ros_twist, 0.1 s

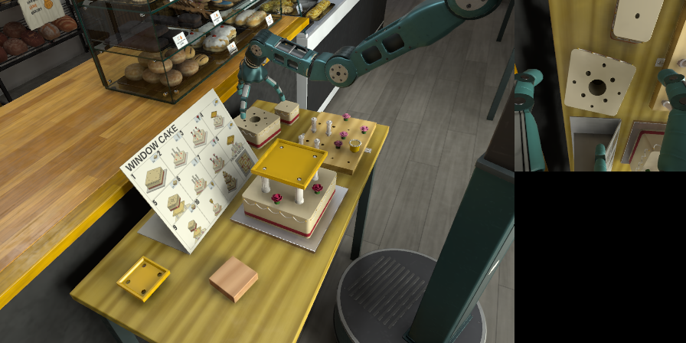R 653 140 115, 0 0 -100, -100 8 0, 148, tips 0 -96 145, 83 48 145, -83 48 145. Base. Camera -256 841 782, 61 -46 -65, -65 -76 -7

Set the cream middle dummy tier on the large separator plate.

twist: {linear: {x: 0.002, y: -0.018, z: -0.120}, angular: {x: 0.00, y: 0.00, z: 0.00}}
gripper: {position: 0.148}
thumb: {thumb_x: 0.000, thumb_y: 0.000, thumb_z: 0.000}
index: {index_x: 0.000, index_y: 0.000, index_z: 0.000}
middle: {middle_x: 0.000, middle_y: 0.000, middle_z: 0.000}
cmd_vel: {linear: {x: 0.000, y: 0.000}, angular: {z: 0.00}}
